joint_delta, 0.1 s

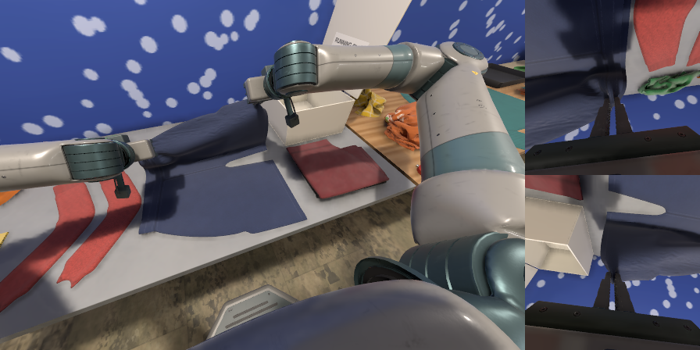R joints 102 47 -86 133 50 -89 85, 644 -199 238, 82 0 -57, -1 100 0, 10. L joints 100 43 -106 131 33 -81 98, 668 183 124, 82 0 -57, 0 100 0, 11. Torso joints 557. Base. Head -20 49. Camera 129 -27 499, 62 -23 -75, -34 -94 0

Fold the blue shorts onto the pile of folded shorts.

R499499499498499501499496 L499499500498500501499495 B445500500
